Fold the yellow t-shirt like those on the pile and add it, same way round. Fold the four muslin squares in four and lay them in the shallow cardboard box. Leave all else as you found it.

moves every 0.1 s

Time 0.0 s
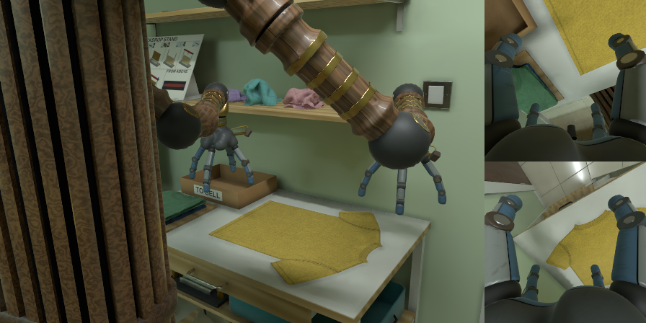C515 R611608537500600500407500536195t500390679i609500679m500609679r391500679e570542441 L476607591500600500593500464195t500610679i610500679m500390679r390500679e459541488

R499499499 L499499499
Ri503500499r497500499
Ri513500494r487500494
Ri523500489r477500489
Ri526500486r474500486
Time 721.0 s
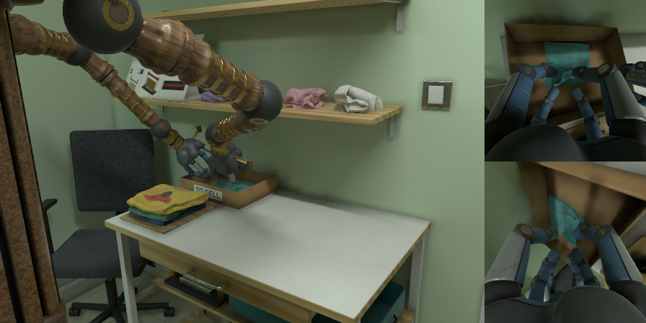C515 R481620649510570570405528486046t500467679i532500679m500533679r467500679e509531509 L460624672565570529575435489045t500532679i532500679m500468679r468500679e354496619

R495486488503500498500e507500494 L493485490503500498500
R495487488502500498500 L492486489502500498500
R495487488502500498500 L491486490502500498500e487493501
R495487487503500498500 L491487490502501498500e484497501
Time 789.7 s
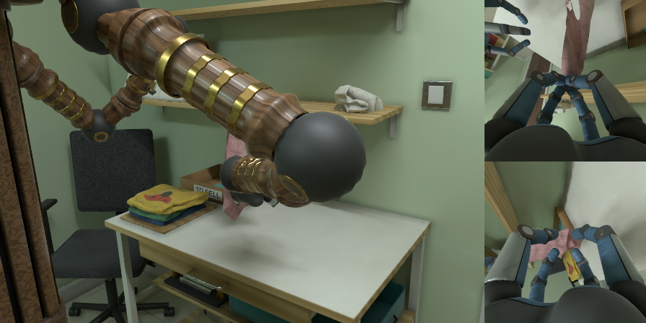C515 R508594530519541589425565487044t500468679i532500679m500532679r468500679e521530372 L490545568556583503428546552001t500511675i510501674m498490675r488500675e377557586

R498501500 L499500500492490500500e498494506
R498502499 L498500501492489501500
R498501499501501499500 L498500501492489501500e502501499
R498500500 L499500499492489500500e499498502
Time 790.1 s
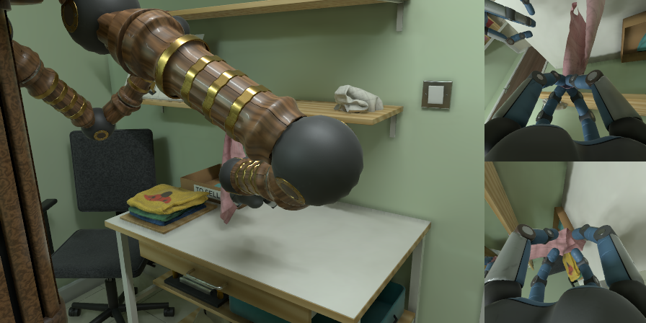C515 R508594530520540589425565487044t500468679i532500679m500532679r468500679e519531372 L490545568555584502421551533001t500511675i510501674m498490675r488500675e377556587

R498500500 L498499499492489500500e497494506
R498501500 L498499500492489500500
L498500501493490500500
L498500500494492500500
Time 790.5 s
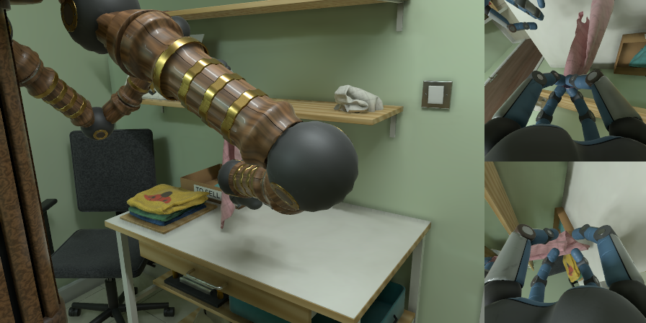C515 R508595530520540589425565488044t500468679i532500679m500532679r468500679e519532372 L490545568554584501417554513001t500511675i510501674m498490675r488500675e377556587

R498499499 L499499500495494500500e500498503
R498499499501500500500 L499499499497496500500
R498499500 L498498500499498500500e499496504
Le499497503
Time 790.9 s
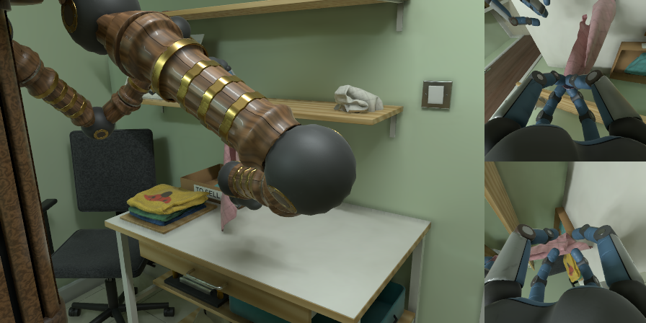C515 R508595530520539590425565488044t500468679i532500679m500532679r468500679e518533371 L490545568554584501416554505001t500511675i510501674m498490675r488500675e377555588

hold
hold
hold
hold
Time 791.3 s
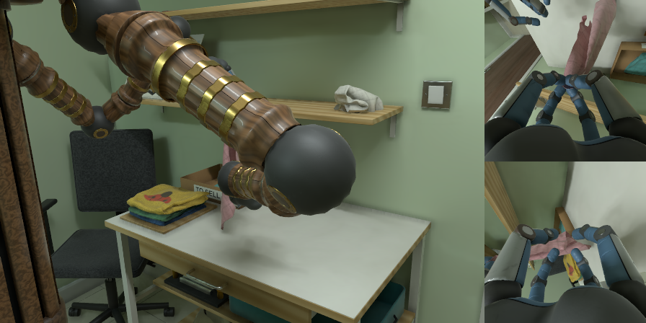C515 R508595530520539590425565488044t500468679i532500679m500532679r468500679e518533371 L490545568554584501416554505001t500511675i510501674m498490675r488500675e376554588

hold
hold
hold
hold
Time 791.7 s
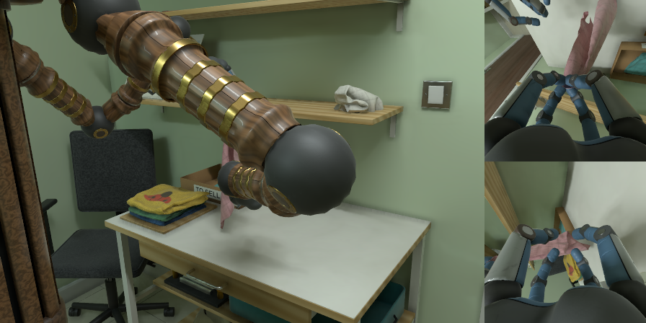C515 R508595530520539590425565488044t500468679i532500679m500532679r468500679e518533371 L490545568554584501416554505001t500511675i510501674m498490675r488500675e376555588

hold
hold
hold
hold
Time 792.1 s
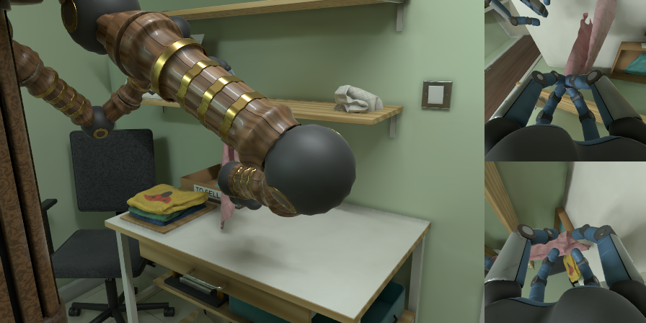C515 R508595530520539590425565488044t500468679i532500679m500532679r468500679e518533371 L490545568554584501416554505001t500511675i510501674m498490675r488500675e376555588

hold
hold
hold
hold
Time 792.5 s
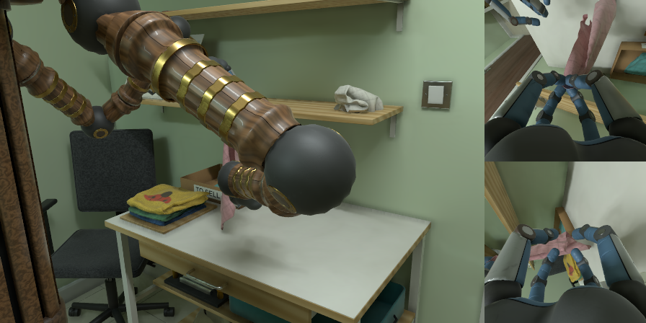C515 R508595530520539590425565488044t500468679i532500679m500532679r468500679e518533371 L490545568554584501416554505001t500511675i510501674m498490675r488500675e376555588

hold
hold
hold
hold
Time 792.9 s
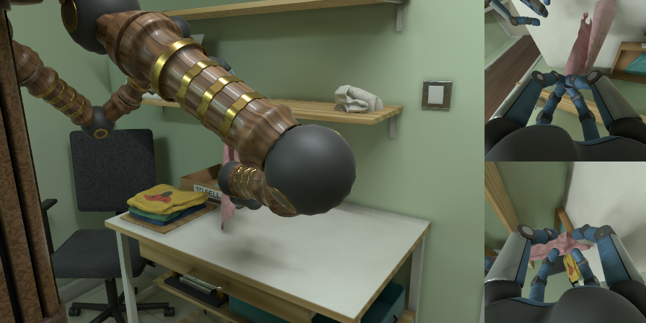C515 R508595530520539590425565488044t500468679i532500679m500532679r468500679e518533371 L490545568554584501416554505001t500511675i510501674m498490675r488500675e376555588

hold
hold
hold
hold
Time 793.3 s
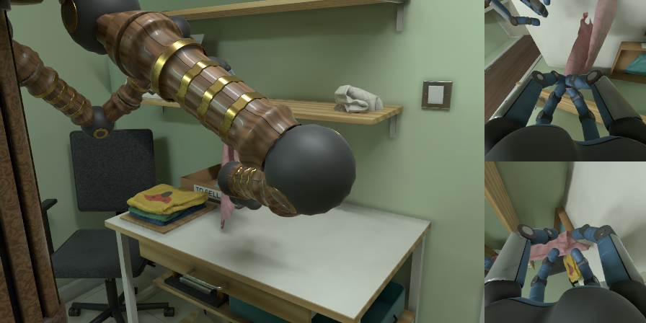C515 R508595530520539590425565488044t500468679i532500679m500532679r468500679e518533371 L490545568554584501416554505001t500511675i510501674m498490675r488500675e376555588

hold
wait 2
R496500502
R493501504
R489502507
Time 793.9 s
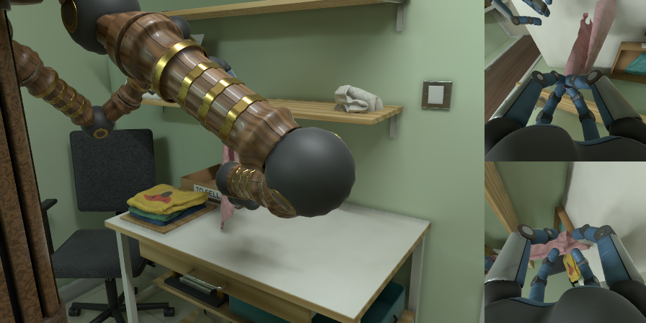C515 R506596531520539590425565488044t500468679i532500679m500532679r468500679e518534372 L490545568554584501416554505001t500511675i510501674m498490675r488500675e376554588

R487502510501500500500
R486502511
R486503510501501499500
R487503510501501499500
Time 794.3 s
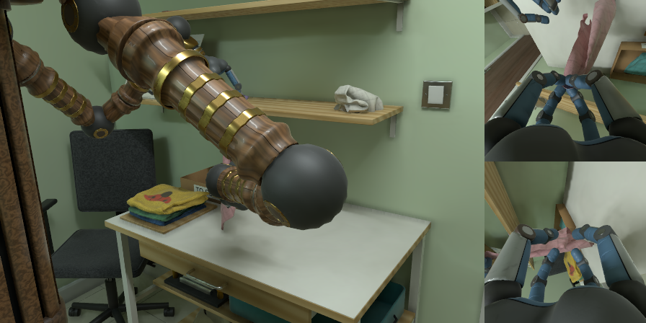C515 R500597536521538590425566490044t500468679i532500679m500532679r468500679e517541377 L490545568554584501416554505001t500511675i510501674m498490675r488500675e376554588

R487503510
R487503509501500500500
R487503510
R488503510501500499500e493516510
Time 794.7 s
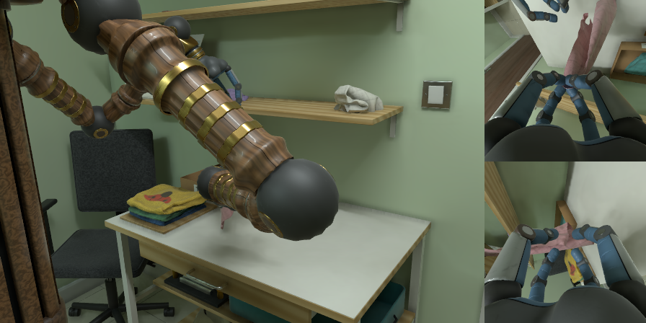C515 R495599540521536591426566491044t500468679i532500679m500532679r468500679e515547381 L490545568554584501416554505001t500511675i510501674m498490675r488500675e376554588

R488503510e492516510
R488502510501501500500e495514511
R488502510e496514512
R488503511501500500500e496513512
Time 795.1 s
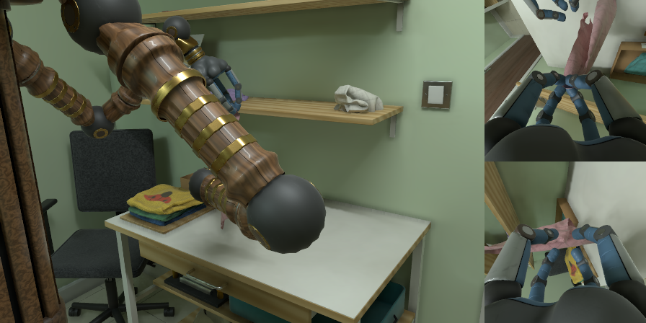C515 R490600545522535591426566492044t500468679i532500679m500532679r468500679e512553385 L490545568554584501416554505001t500511675i510501674m498490675r488500675e376554588

R488503512
R489503513
R490504514
R494503513
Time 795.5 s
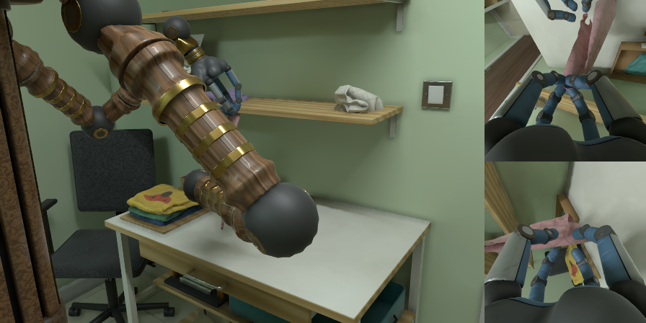C515 R486602551522535591425566493044t500468679i532500679m500532679r468500679e511558392 L490545568554584501416554505001t500511675i510501674m498490675r488500675e376554588

R499501511
R503500510
R506500511
R506500512
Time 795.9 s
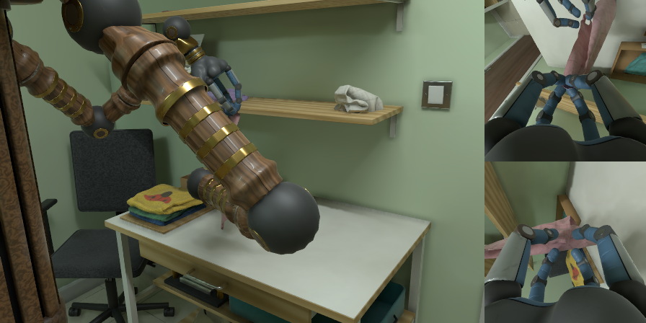C515 R488603556522535591426566492044t500468679i532500679m500532679r468500679e512560396 L490545568554584501416554505001t500511675i510501674m498490675r488500675e377554588

R506500511
R505499508
R503499505
R502499503
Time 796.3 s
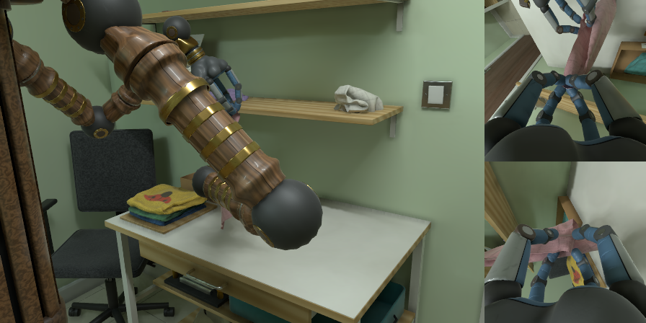C515 R491603559522535591426566492044t500468679i532500679m500532679r468500679e514560400 L490545568554584501416554505001t500511675i510501674m498490675r488500675e377554588

hold
hold
hold
hold
hold
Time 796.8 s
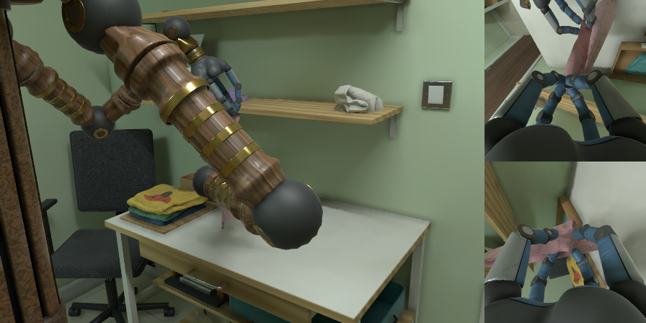C515 R491603560522535591426566492044t500468679i532500679m500532679r468500679e514560400 L490545568554584501416554505001t500511675i510501674m498490675r488500675e376554588

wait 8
R498500499t500502499i497500499m500498499r502500499
R497500498t500505498i492500497m500493497r507500497
R497500498t500501500i499500500m500499500r501500500
R497500498t500504499i495500498m500495498r505500498e496503498
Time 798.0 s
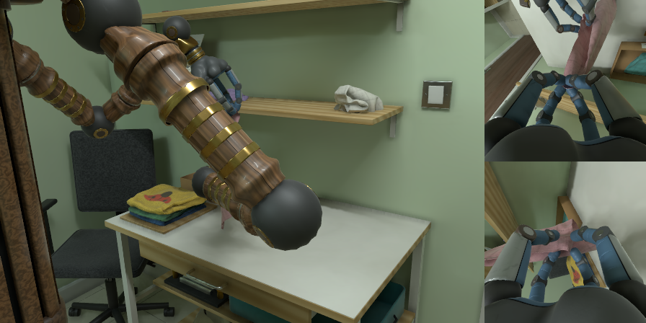C515 R490603559522535591426566492037t500471678i527500678m500528677r472500677e514560400 L490545568554584501416554505001t500511675i510501674m498490675r488500675e376554588

Rt500508496i489500495m500489495r511500495e497503499
R499499499t500499501i501500501m500502501r499500501
Rt500501500i498500499m500499500r502500500
Rt500496503i505500504m500506504r494500504
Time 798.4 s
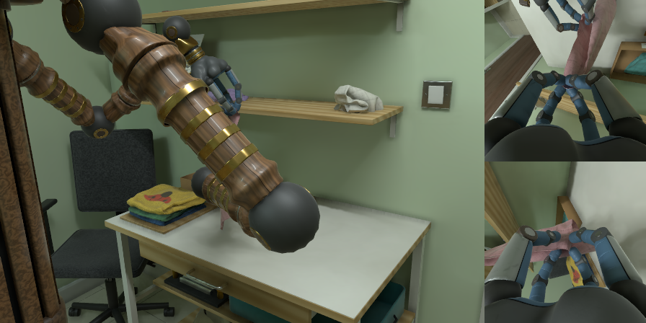C515 R490603559522535591426566492032t500474678i524500677m500526676r475500677e513561399 L490545568554584501416554505001t500511675i510501674m498490675r488500675e377554588

Rt500501500i500500501m500500501r500500501
Rt500508496i489500495m500489495r511500495
Rt500501501i500500501m500499501r500500501
Rt500503499i495500498m500496498r505500498
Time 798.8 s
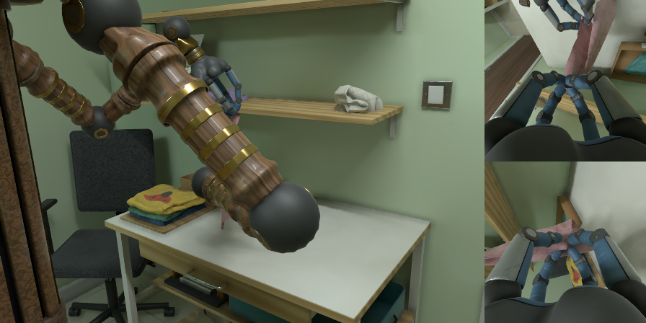C515 R490603559522535591426566492023t500478676i519500675m500521675r480500675e513561399 L490545568554584501416554505001t500511675i510501674m498490675r488500675e377554588

Rt500507497i489500495m500489495r511500495
Rt500517491i476500486m500477487r523500486
Rt500516491i478500486m500479487r522500486
Rt500512493i482500488m501483489r517500489
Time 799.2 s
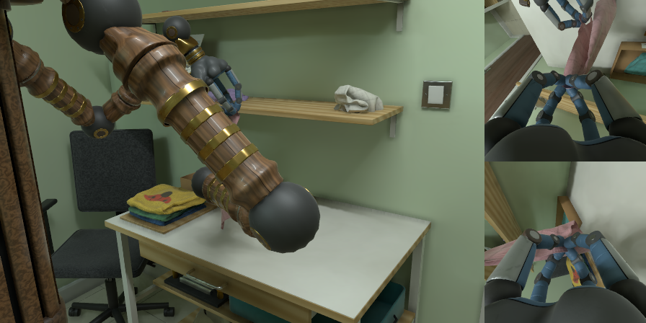C515 R490603559522535591426566492006t500486673i509499671m498512671r489501671e513561399 L490545568554584501416554505001t500511675i510501674m498490675r488500675e377554588

Rt500512493m502483489r518499489
hold
Ri482501488m501482488
Rt500513492r518499488
